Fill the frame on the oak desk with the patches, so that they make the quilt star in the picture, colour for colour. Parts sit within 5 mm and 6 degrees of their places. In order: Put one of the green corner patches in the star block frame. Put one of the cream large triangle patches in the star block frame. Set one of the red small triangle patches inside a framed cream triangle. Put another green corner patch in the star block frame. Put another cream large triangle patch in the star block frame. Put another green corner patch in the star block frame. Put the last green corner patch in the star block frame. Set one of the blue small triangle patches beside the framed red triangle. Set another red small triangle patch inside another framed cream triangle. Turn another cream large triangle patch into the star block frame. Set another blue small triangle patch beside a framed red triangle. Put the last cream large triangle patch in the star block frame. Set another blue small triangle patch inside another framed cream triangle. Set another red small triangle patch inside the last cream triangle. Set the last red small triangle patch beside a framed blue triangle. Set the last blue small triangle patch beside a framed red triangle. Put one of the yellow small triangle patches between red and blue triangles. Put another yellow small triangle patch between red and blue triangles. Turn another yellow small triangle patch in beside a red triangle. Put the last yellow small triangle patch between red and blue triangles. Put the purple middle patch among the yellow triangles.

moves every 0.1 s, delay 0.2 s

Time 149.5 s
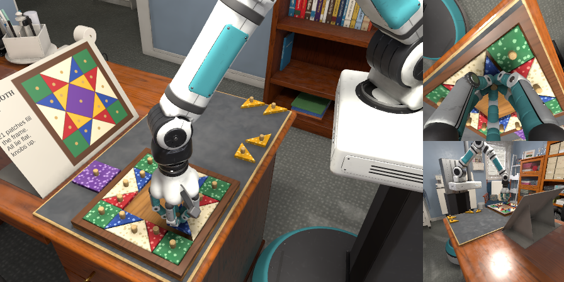C539 R486653379500600501412500547009t500489646i511496646m508510647r492510647l489496646e547511401

Rt500513493m488485488r513485488
hold
R502502500
R502506500500501500500
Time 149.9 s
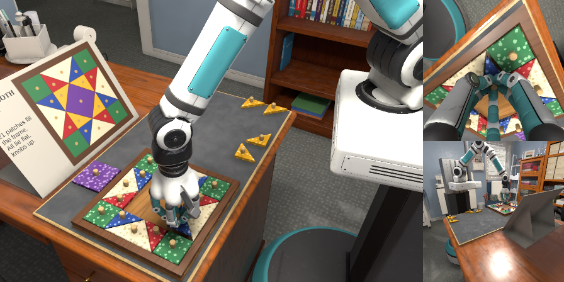C539 R486654380500600500412500547009t500489647i511496646m508510647r492510647l489496646e546511401

R502508500
R502508499
R503506499t500507496i491503494m493492494r507492494l509503495
R503503498t500500499i499500500m500499500r500499500l501500500
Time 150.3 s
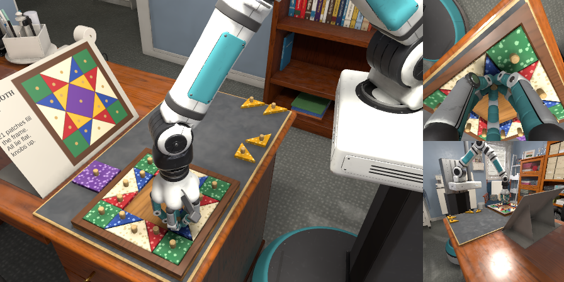C539 R486657379501600500412500548009t500489647i511496646m508511647r492510647l489496646e545513400

R503501498t500499500i501500500m500501500r500501500l499500500
Rm500501500r500501500
R502500501t500499500i501500499m500501499r500501499l499500499
Rm501501499
